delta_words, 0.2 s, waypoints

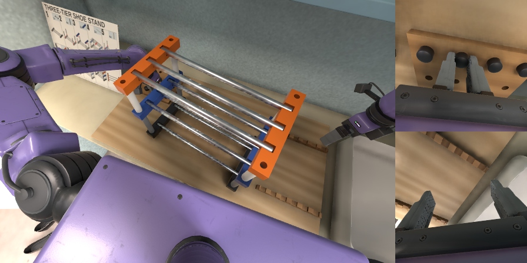R 461 460 207, 0 100 0, 96 0 28, 94. L -202 589 511, 7 99 16, -91 -1 42, 23. Base. Head 20 64. Camera 634, 0 90 44, 100 0 0

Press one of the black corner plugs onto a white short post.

L up 3 tipaway 0 close 23 B500500500
